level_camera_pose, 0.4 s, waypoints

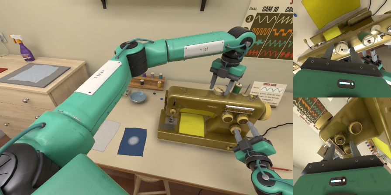R 390 455 357, 19 0 98, -48 87 9, 50. L 315 357 494, 0 100 0, 68 0 -73, 54. Base. Head 36 39. Camera 658, 0 63 77, 100 0 0
R597614339519500598452587509050 L579589374500600500568500427054 B500500500 E500500

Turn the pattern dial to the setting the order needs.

R591614338519500598411541517050 L579576374500600500568500427054
